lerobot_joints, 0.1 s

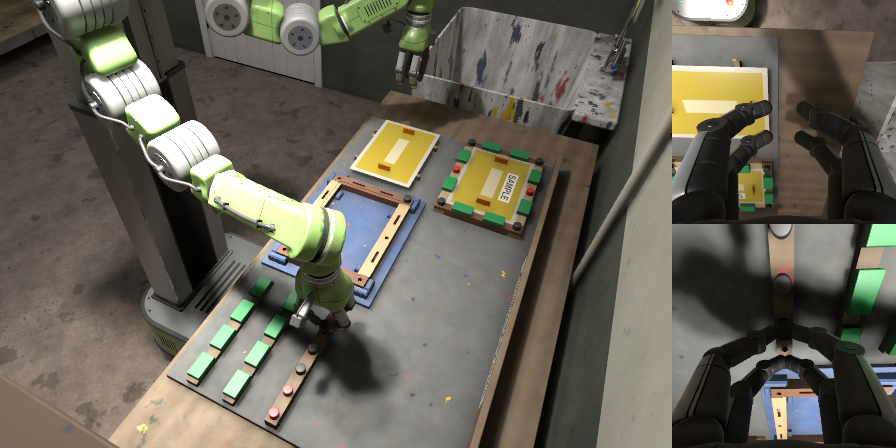R joints 15 12 47 42 142 129 -59, 572 -289 65, 0 14 -99, -100 0 0, 10, tips 19 -13 145, 18 14 146, -18 5 146, -18 -4 146. L joints 30 -6 66 59 105 165 -15, 455 412 152, 0 0 -100, 0 100 0, 24, tips 18 20 146, 18 -20 147, -18 -20 147, -18 20 147. Torso joints 727. Base. Camera 800 -720 813, -31 62 -72, 89 45 0
{"right_j1.pos": 14.5, "right_j2.pos": 12.1, "right_j3.pos": 47.0, "right_j4.pos": 41.7, "right_j5.pos": 141.8, "right_j6.pos": 128.6, "right_j7.pos": -58.8, "right_grip.pos": 8, "right_thumb_x.pos": 18.6, "right_thumb_y.pos": -12.7, "right_thumb_z.pos": 145.4, "right_index_x.pos": 18.4, "right_index_y.pos": 13.7, "right_index_z.pos": 145.6, "right_middle_x.pos": -18.4, "right_middle_y.pos": 5.3, "right_middle_z.pos": 145.7, "right_ring_x.pos": -18.4, "right_ring_y.pos": -3.6, "right_ring_z.pos": 145.9, "left_j1.pos": 29.9, "left_j2.pos": -6.4, "left_j3.pos": 66.0, "left_j4.pos": 58.8, "left_j5.pos": 104.5, "left_j6.pos": 165.1, "left_j7.pos": -15.5, "left_grip.pos": 19, "left_thumb_x.pos": 18.4, "left_thumb_y.pos": 19.9, "left_thumb_z.pos": 146.5, "left_index_x.pos": 18.4, "left_index_y.pos": -20.0, "left_index_z.pos": 146.8, "left_middle_x.pos": -18.4, "left_middle_y.pos": -20.0, "left_middle_z.pos": 146.8, "left_ring_x.pos": -18.4, "left_ring_y.pos": 20.1, "left_ring_z.pos": 146.9, "t1.pos": 726.5, "forward.pos": 0.0, "left.pos": 0.0, "turn_left.pos": 0.0}

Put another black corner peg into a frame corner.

{"right_j1.pos": 13.4, "right_j2.pos": 9.7, "right_j3.pos": 51.9, "right_j4.pos": 42.4, "right_j5.pos": 138.5, "right_j6.pos": 133.7, "right_j7.pos": -60.7, "right_grip.pos": 0, "right_thumb_x.pos": 17.9, "right_thumb_y.pos": 28.5, "right_thumb_z.pos": 112.9, "right_index_x.pos": 18.4, "right_index_y.pos": -38.9, "right_index_z.pos": 95.8, "right_middle_x.pos": -18.4, "right_middle_y.pos": -46.2, "right_middle_z.pos": 89.2, "right_ring_x.pos": -18.4, "right_ring_y.pos": 47.7, "right_ring_z.pos": 88.2, "left_j1.pos": 29.9, "left_j2.pos": -6.4, "left_j3.pos": 66.0, "left_j4.pos": 58.8, "left_j5.pos": 104.6, "left_j6.pos": 165.1, "left_j7.pos": -15.5, "left_grip.pos": 19, "left_thumb_x.pos": 18.4, "left_thumb_y.pos": 19.9, "left_thumb_z.pos": 147.2, "left_index_x.pos": 18.4, "left_index_y.pos": -20.3, "left_index_z.pos": 147.0, "left_middle_x.pos": -18.4, "left_middle_y.pos": -20.3, "left_middle_z.pos": 147.0, "left_ring_x.pos": -18.4, "left_ring_y.pos": 20.0, "left_ring_z.pos": 147.0, "t1.pos": 726.5, "forward.pos": -0.2, "left.pos": 0.0, "turn_left.pos": 0.0}
